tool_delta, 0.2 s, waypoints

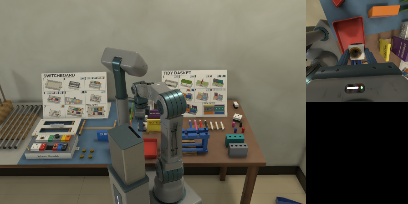R -80 905 1195, 0 100 1, 11 -1 99, 49. Base. Camera 1064, -1 54 84, 100 2 0

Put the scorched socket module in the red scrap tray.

R500482505501501496490 B500500500
